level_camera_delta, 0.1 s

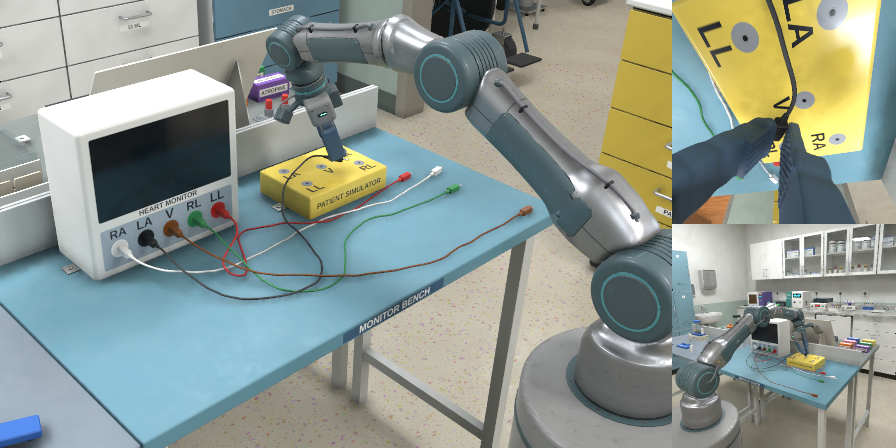R 21 716 1506, 33 93 17, -23 -9 97, 10. Base. Camera 805, 1 50 86, 100 -3 0

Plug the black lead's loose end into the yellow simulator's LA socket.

R496487500500504518490 B500500500
